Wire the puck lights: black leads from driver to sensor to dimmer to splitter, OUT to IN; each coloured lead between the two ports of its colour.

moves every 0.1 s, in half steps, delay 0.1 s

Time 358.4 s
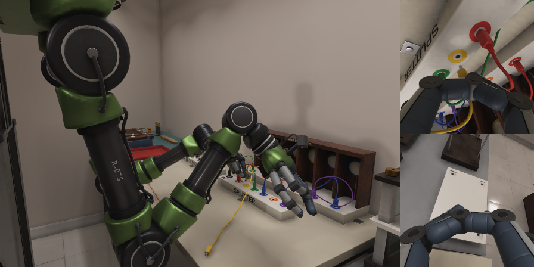C511 R554560372532557424430460440000t500489646i512478597m488525646e470581373 L544587497556582508537466586000t500508644i512521597m488488643e427579464

L497518503
L498518500
L498516500
L498516499
L498516499500498500500
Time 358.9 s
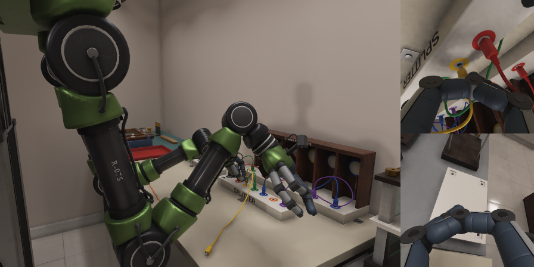C511 R554560372532557424430460440000t500489646i512478597m488525646e470581373 L544591497558582507537467587000t500508644i512521597m488488643e425579464

L499518496500478500500
L499518494500464500500
L500516498500484500500
L500516502500514502500
L499516502500506502500
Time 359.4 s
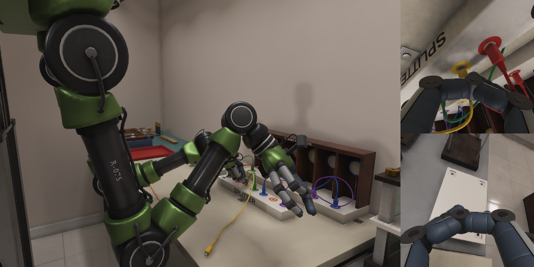C511 R554560372532557424430460440000t500489646i512478597m488525646e470581373 L544592497557581513527466590000t500508644i512521597m488488643e426579463

L498516499500484502500
L498516500500494502500
L501512504500520502500
L499508504500528502500
L499508504
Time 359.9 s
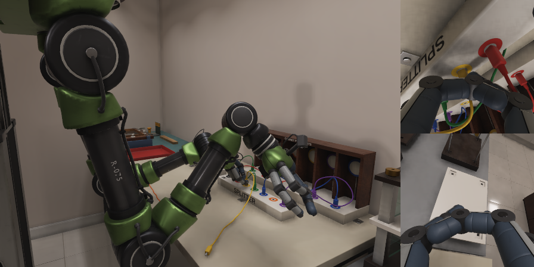C511 R554560372532557424430460440000t500489646i512478597m488525646e470581373 L544593497558581510532466588000t500508644i512521597m488488643e425579463

L499508502500508500500
hold
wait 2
L498512500
L498514500
L498516500
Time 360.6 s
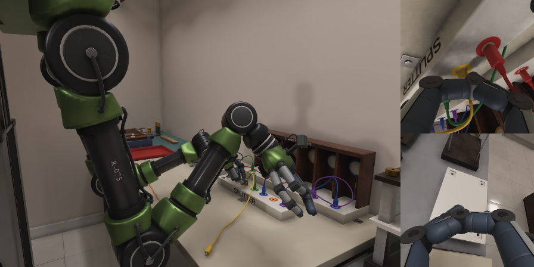C511 R554560372532557424430460440000t500489646i512478597m488525646e470581373 L544593497559581507537466587000t500507644i512521597m488488643e423580464

L498514500
L498506500
L498498500
L498496500
hold
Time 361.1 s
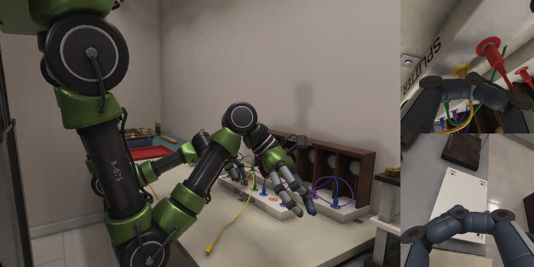C511 R554560372532557424430460440000t500489646i512478597m488525646e470581373 L544593497558581507537466587000t500507644i512521597m488488643e423580464

hold
hold
Lt500512503m500487499
Lt500519505m500490497
Lt500526505m500490497
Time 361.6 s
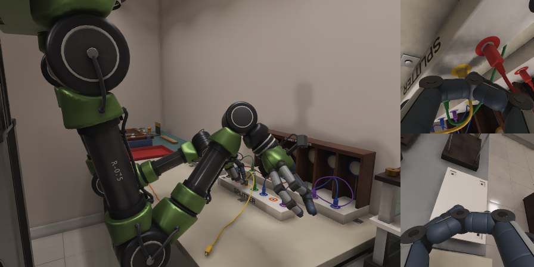C511 R554560372532557424430460440000t500489646i512478597m488525646e470581373 L544593497558581507537466587000t500510645i512521597m488485643e424580464

Lt500510502m500487500
Lt500493499m500494504
Lt500485497m500499504
Lt500486498m500502504
Lt500492498
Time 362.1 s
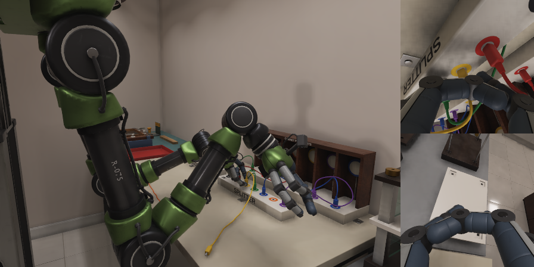C511 R554560372532557424430460440000t500489646i512478597m488525646e470581373 L544593497558581507537466586003t500517647i512521597m488473644e424580464

hold
Lm500501501
Lt500499500
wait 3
L478482503
L454462505
L420436503500500502500
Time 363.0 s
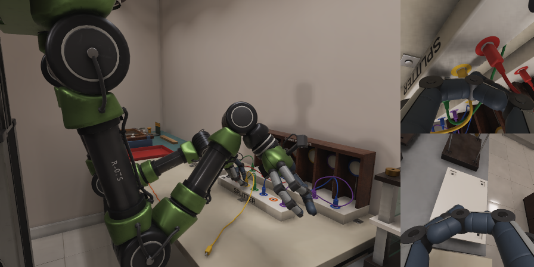C511 R554560372532557424430460440000t500489646i512478597m488525646e470581373 L543593497558581507537466587000t500511646i512521597m488475647e423580464

L397418500503500505500
L387416501515502521500
L388422507527504537500
L397436517535508549500
L406448529538510556500
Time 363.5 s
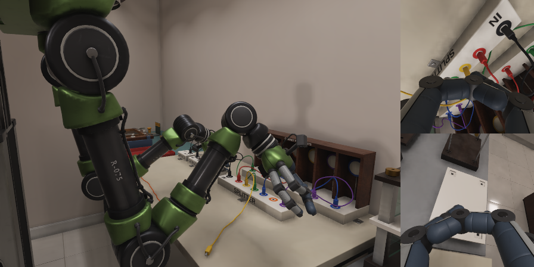C511 R554560372532557424430460440000t500489646i512478597m488525646e470581373 L523578498550586512541464584000t500511646i512521597m488475647e416581463

L412460538538512563500
L418468545536514565500
L421474548533516566500
L426478551529518567500
L426480553527518568500
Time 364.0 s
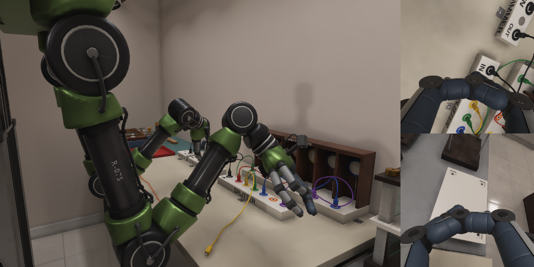C511 R554560372532557424430460440000t500489646i512478597m488525646e470581373 L504569507512593534564467569000t500511646i512521597m488475647e422580464

L429484554525520568500
L427484557520524567500
L425484557519526568500
L424484560514528567500
L420484561512530567500
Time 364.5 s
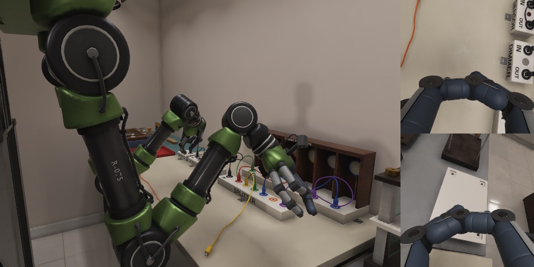C511 R554560372532557424430460440000t500489646i512478597m488525646e470581373 L488566519475583550584493553000t500511646i512521597m488475647e425579466

L415484564509530564500
L409482567506532560500
L411482567504528550500
L414482562503522538500
L428486552501512522500
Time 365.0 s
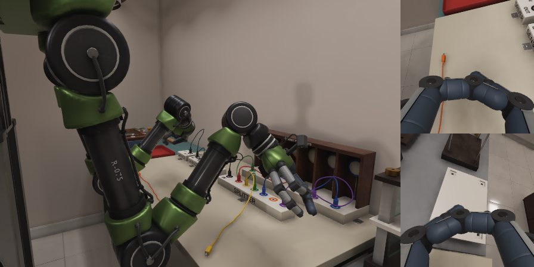C511 R554560372532557424430460440000t500489646i512478597m488525646e470581373 L469562533454562563589531534000t500511646i512521597m488475647e420580468

L442488541
L465492525501502504500
hold
hold
hold
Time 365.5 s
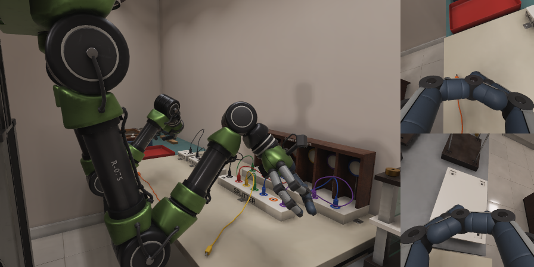C511 R554560372532557424430460440000t500489646i512478597m488525646e470581373 L458560541452557566587539529000t500511646i512521597m488475647e416581469

hold
B499503500
B497512500
B494524500
B491537500
B488547500
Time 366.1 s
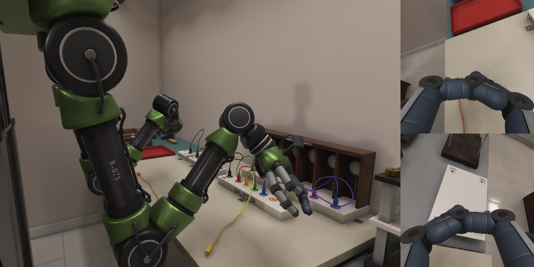C511 R551560375532558425430460440000t500489646i512478597m488525646e466581377 L456559544451556567587540530000t500511646i512521597m488475647e412581472

B487555499
B486559499
B485560500
B485558500
B487554500
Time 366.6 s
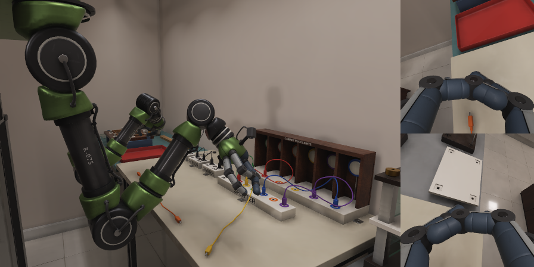C511 R529560398532557424430460440000t500489646i512478597m488525646e445581399 L434560567452557567587539529000t500511646i512521597m488475647e391581495

B489547500
B490538500
B493527499
B497514500
hold
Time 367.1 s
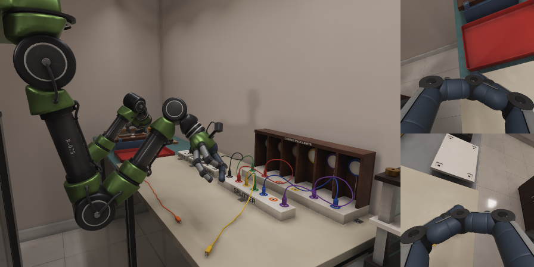C511 R512559416532557424430460441000t500489646i512478597m488525646e428581416 L417560585452557566587539529000t500511646i512521597m488475647e375581512

hold
hold
hold
hold
hold
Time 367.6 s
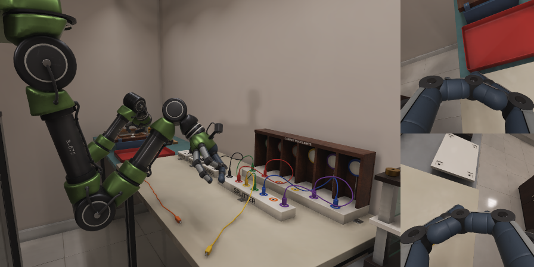C511 R513560416532557424430460440000t500489646i512478597m488525646e428581417 L417560585452557567587539529000t500511646i512521597m488475647e374581513

hold
hold
hold
hold
hold
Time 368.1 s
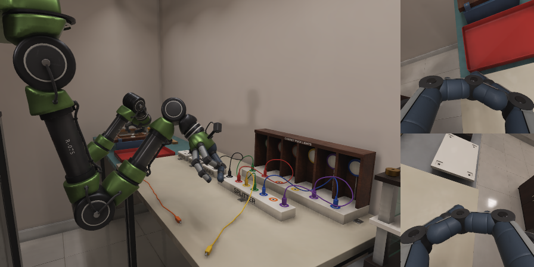C511 R512560416532557424430460440000t500489646i512478597m488525646e428581417 L417560585452557567587539529000t500511646i512521597m488475647e374581513

R500518498500508502500
R501538498503518503500
R503560497506536507500
R505570497506554509500
R505574497504566507500
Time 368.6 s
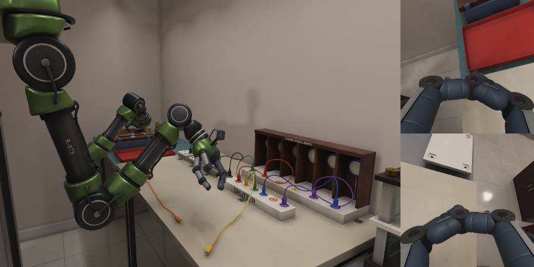C511 R512567416520559422424459449000t500489646i512478597m488525646e428581417 L417560585452557567587539529000t500511646i512521597m488475647e374581513

R505572497501570506500
R505572497500570500500
R505572495497568497500
R505570495495562495500
R503566495492552494500
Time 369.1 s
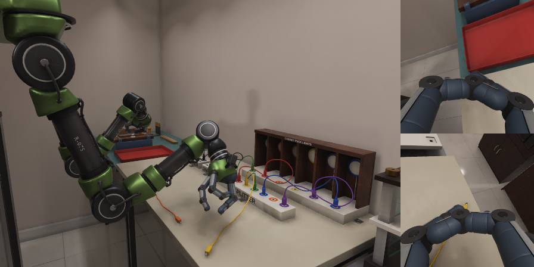C511 R513583415478559422410458493000t500489646i512478597m488525646e438578421 L417560585452557567587539529000t500511646i512521597m488475647e374581513

R503560495493538496500
R501552496495524495500
R499534496
R498516499
hold
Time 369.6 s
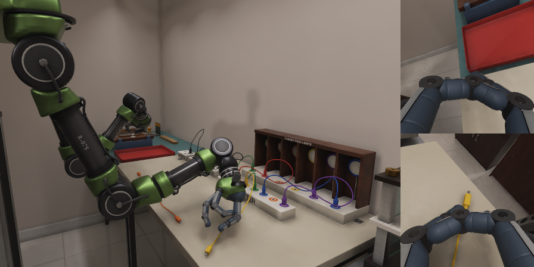C511 R513594414463557427409460515000t500489646i512478597m488525646e442577422 L417560585452557567587539529000t500511646i512521597m488475647e374581513

hold
hold
R496502493
R492506485
R488512474
R486518466
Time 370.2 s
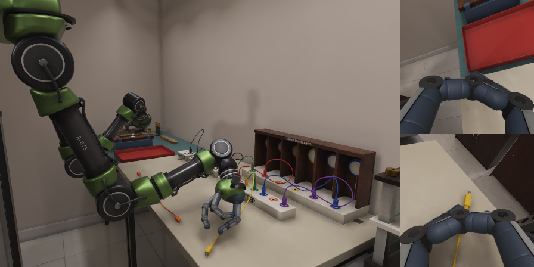C511 R513595413463557427409461515000t500489646i512478597m488525646e441577422 L417560585452557567587539529000t500511646i512521597m488475647e374581513

R485524465
R486526466
R487528472
R488528478
R493524487
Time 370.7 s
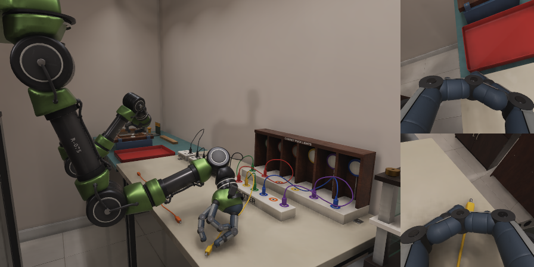C511 R510600406463557427409461515000t500489646i512478597m488525646e437579418 L417560585452557567587539529000t500511646i512521597m488475647e374581513

R494520493
hold
hold
hold
Rm500492500
Rm500479494
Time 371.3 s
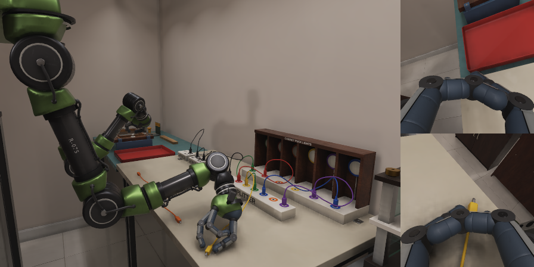C511 R509603405463557427409461515000t500490645i512478597m488525647e435580417 L417560585452557567587539529000t500511646i512521597m488475647e374581513

Rm500477491
Rt500500501m500478490
Rt500518491m500479489
Rm500479488
R500504498
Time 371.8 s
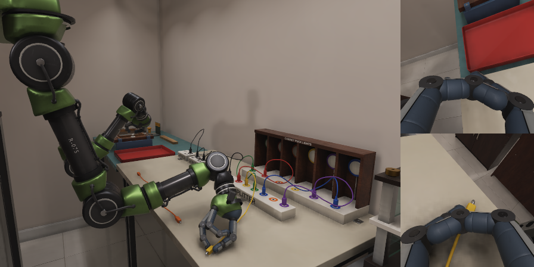C511 R509603405463557427409461515000t500491645i512478597m488511643e435580417 L416560585452557567587539529000t500511646i512521597m488475647e374581513

Rt500516492m500478487
Rt500515493
Rt500514493m500477487
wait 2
R501476506
R508448517501500498500
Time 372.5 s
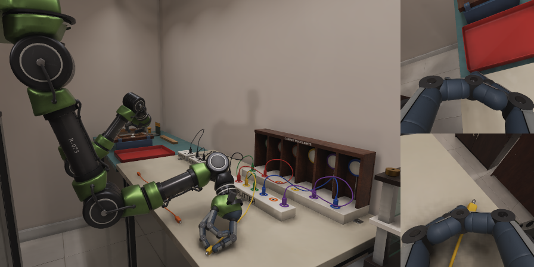C511 R509603405463557427409461515000t500492644i512478597m488512643e435580417 L417560585452557567587539529000t500511646i512521597m488475647e374581513

R520410532506500490500
R530386546510502481500
R545378557513504470500
R555382565518506465500
R567392572521508460500
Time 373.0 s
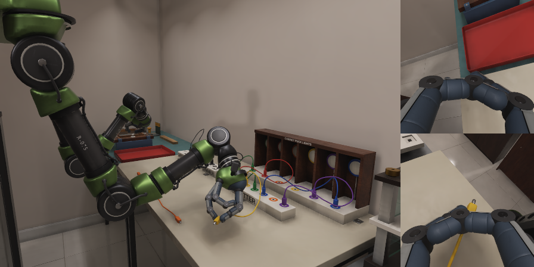C511 R516584414470566431405471514000t500492644i512478597m488512643e442577421 L417560585452557567587539529000t500511646i512521597m488475647e374581513

R574404577525508459500
R579414578526508457500
R581420579530506456500
R582422577532506455500
R582424577537506456500
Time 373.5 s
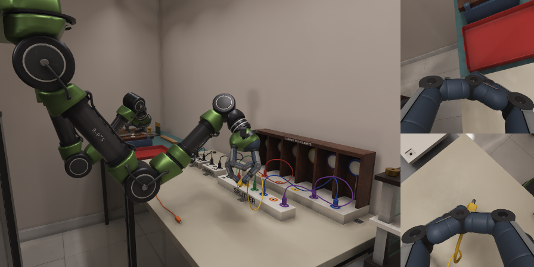C511 R533565431490584447401499517000t500492644i512478597m488512643e457568430 L417560585452557567587539529000t500511646i512521597m488475647e374581513

R582428577539506458500
R582432577541506457500
R583438579543506459500
R585446580544504460500
R588454583544504462500
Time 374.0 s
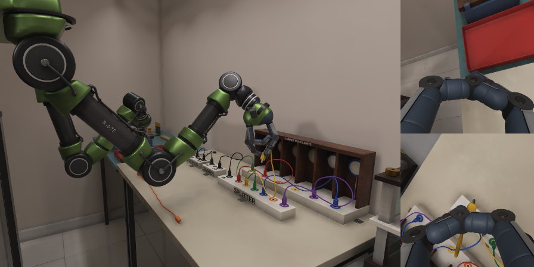C511 R552551448516595473406523525000t500492644i512478597m488512643e467559437 L417560585452557567587539529000t500511646i512521597m488475647e374581513

R591462587547502464500
R594474588548502468500
R596486590548500470500
R596508590547500472500
R593534586545498475500
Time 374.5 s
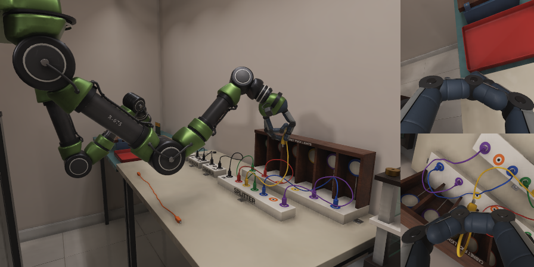C511 R572545468538592505413534536000t500492644i512478597m488512643e474552440 L417560585452557567587539529000t500511646i512521597m488475647e374581513

R580572573540498478500
R563606557535498481500
R542634535524500488500
R523646519
R510640508505500497500
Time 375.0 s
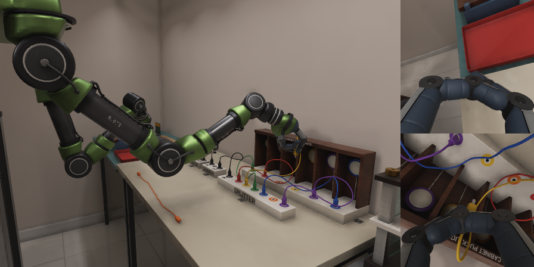C511 R588563482549583527417535545000t500492644i512478597m488512643e474553439 L417560585452557567587539529000t500511646i512521597m488475647e374581513

R505624503
R502598501
R502572500
R500542500
hold
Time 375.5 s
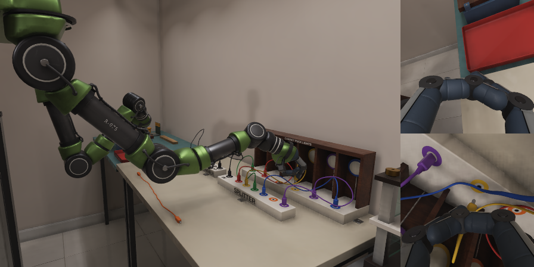C511 R589585483550582528418535545000t500492644i512478597m488512643e470557437 L417560585452557567587539529000t500511646i512521597m488475647e374581513

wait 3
R498498499
hold
R498500499
R498506499502500500500
R498512499504500499500
R498514500
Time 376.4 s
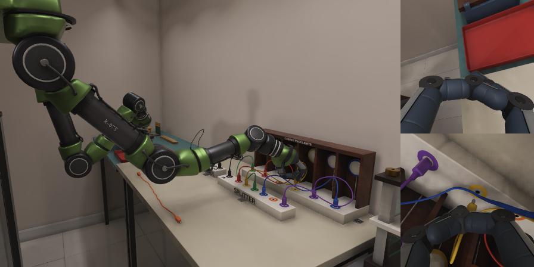C511 R589587483550582528418535545000t500492644i512478597m488512643e470557437 L417560585452557567587539529000t500511646i512521597m488475647e374581513

R498516500504500499500
R498516500
R498516499
R498516499
R496516499500508500500
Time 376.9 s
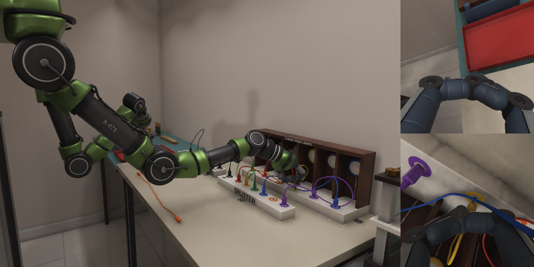C511 R589591483550581530418534546000t500492644i512478597m488512643e469558436 L417560585452557567587539529000t500511646i512521597m488475647e374581513

R494518501500528500500
R495516503500532500500
R498516500500504500500
R500516498498486500500
R500516498499502502500
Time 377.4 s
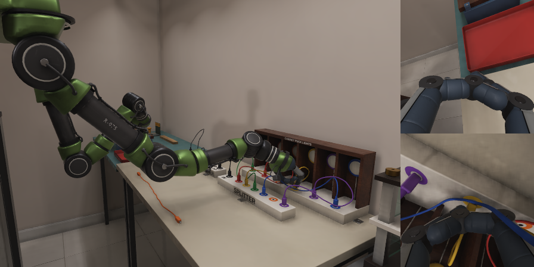C511 R589593484554580525424534555000t500492644i512478597m488512642e469557439 L416560585452557567587539529000t500511646i512521597m488475647e374581513

R498514499499516502500
R500512500500498502500
R501510496500476500500
R501508496500474500500
hold
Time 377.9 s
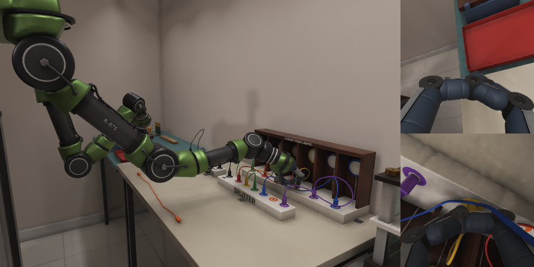C511 R589594484552581527421534551000t500492644i512478597m488512643e469557437 L416560586452557567587539529000t500511646i512521597m488475647e374581513

hold
hold
hold
R498512499
R498514499
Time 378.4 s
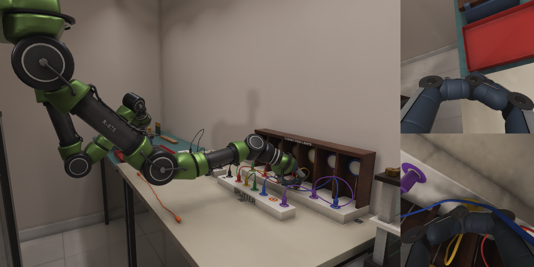C511 R589594483551580531418534546000t500492644i512478597m488512643e469558436 L416560585452557567587539529000t500511646i512521597m488475647e374581513

R498516499
R500514498
R500506498
R500498498
R498496499
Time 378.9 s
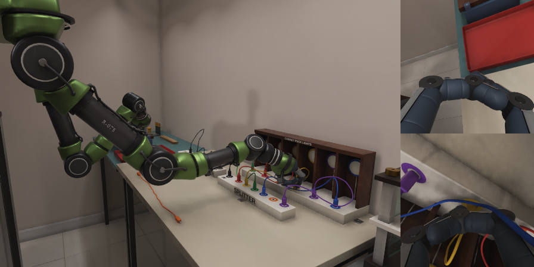C511 R589594483551580531418534546000t500492644i512478597m488512642e469558436 L416560585452557567587539529000t500511646i512521597m488475647e374581513

hold
hold
hold
hold
Rt500495503m500512499
Rt500492504m500510497
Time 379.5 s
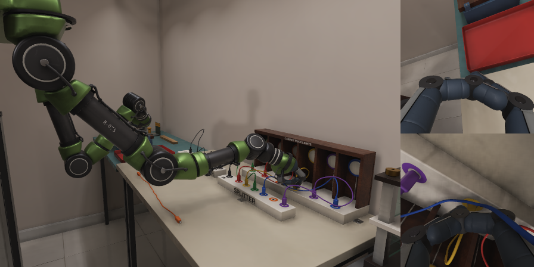C511 R589594483551581530418534546000t500492644i512478597m488512643e469558436 L417560585452557567587539529000t500511646i512521597m488475647e374581513

Rt500490505m500510497
Rt500493503m500513499
Rt500501499m500507503
Rt500505497m500502504
Rt500506497m500497504
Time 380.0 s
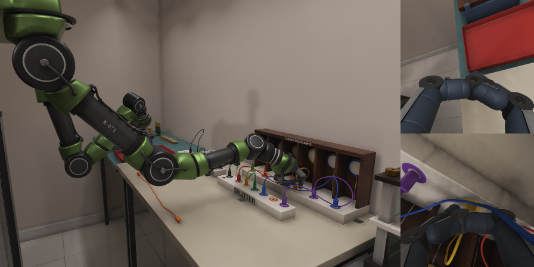C511 R589594483550581530418534546001t500484648i512478597m488527642e469558436 L417560585452557567587539529000t500511646i512521597m488475647e374581513

Rm500498504
Rm500499503
hold
hold
Rm500499500
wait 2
R486478487
R476452477
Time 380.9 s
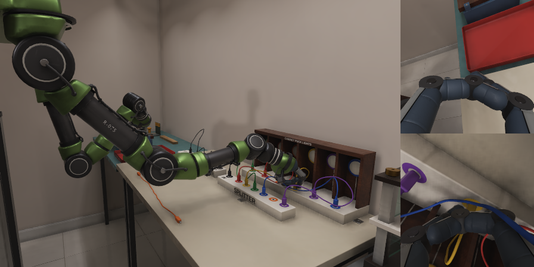C511 R589594483551581530418534546000t500489646i512478597m488525646e469558436 L417560585452557567587539529000t500511646i512521597m488475647e374581513

R466412469
R461380468
R459358475498498500500
R455354482494496501500
R435368485481492507500
